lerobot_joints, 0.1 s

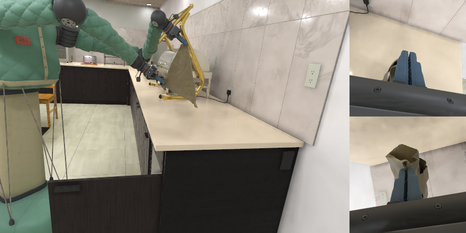R joints 99 -16 -111 90 34 -57 98, 659 512 1076, 66 52 -54, -61 79 0, 2. L joints 62 66 -41 117 28 -109 -109, 761 571 1317, 52 65 -56, 78 -63 0, 2. Torso joints 767. Camera 1428 -616 1248, -49 83 -28, 85 53 8
{"right_j1.pos": 99.4, "right_j2.pos": -15.8, "right_j3.pos": -110.7, "right_j4.pos": 90.4, "right_j5.pos": 34.4, "right_j6.pos": -57.2, "right_j7.pos": 98.4, "right_grip.pos": 2, "left_j1.pos": 61.7, "left_j2.pos": 65.6, "left_j3.pos": -40.7, "left_j4.pos": 116.5, "left_j5.pos": 28.3, "left_j6.pos": -109.0, "left_j7.pos": -108.5, "left_grip.pos": 2, "t1.pos": 766.5}

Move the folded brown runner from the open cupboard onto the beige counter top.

{"right_j1.pos": 99.7, "right_j2.pos": -15.9, "right_j3.pos": -110.9, "right_j4.pos": 90.4, "right_j5.pos": 34.4, "right_j6.pos": -57.2, "right_j7.pos": 98.0, "right_grip.pos": 0, "left_j1.pos": 61.6, "left_j2.pos": 65.8, "left_j3.pos": -40.6, "left_j4.pos": 116.6, "left_j5.pos": 28.4, "left_j6.pos": -108.9, "left_j7.pos": -108.5, "left_grip.pos": 0, "t1.pos": 766.6}
